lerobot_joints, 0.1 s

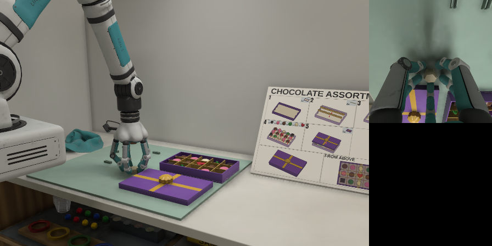R joints -13 36 116 0 27 56, 509 104 29, 0 0 -100, 73 -68 0, 41, tips 0 -28 147, 28 -9 146, 17 24 147, -17 23 146, -27 -9 147. Torso joints 734. Base. Camera -185 -714 401, 74 64 -21, 65 -76 -1
{"j1.pos": -13.0, "j2.pos": 36.2, "j3.pos": 116.5, "j4.pos": -0.3, "j5.pos": 27.4, "j6.pos": 56.3, "grip.pos": 26, "thumb_x.pos": 0.0, "thumb_y.pos": -28.3, "thumb_z.pos": 146.6, "index_x.pos": 27.8, "index_y.pos": -8.8, "index_z.pos": 146.4, "middle_x.pos": 16.8, "middle_y.pos": 23.5, "middle_z.pos": 146.5, "ring_x.pos": -17.1, "ring_y.pos": 23.5, "ring_z.pos": 146.4, "little_x.pos": -26.9, "little_y.pos": -8.8, "little_z.pos": 146.6, "t1.pos": 733.8, "forward.pos": 0.0, "left.pos": 0.0, "turn_left.pos": 0.0}

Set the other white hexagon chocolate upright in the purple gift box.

{"j1.pos": -13.1, "j2.pos": 36.2, "j3.pos": 116.5, "j4.pos": -0.2, "j5.pos": 27.3, "j6.pos": 56.3, "grip.pos": 20, "thumb_x.pos": 0.0, "thumb_y.pos": -23.8, "thumb_z.pos": 146.6, "index_x.pos": 23.9, "index_y.pos": -7.8, "index_z.pos": 146.4, "middle_x.pos": 13.9, "middle_y.pos": 19.6, "middle_z.pos": 146.5, "ring_x.pos": -14.2, "ring_y.pos": 19.6, "ring_z.pos": 146.4, "little_x.pos": -22.2, "little_y.pos": -6.9, "little_z.pos": 146.6, "t1.pos": 733.8, "forward.pos": -0.1, "left.pos": -0.2, "turn_left.pos": 0.0}
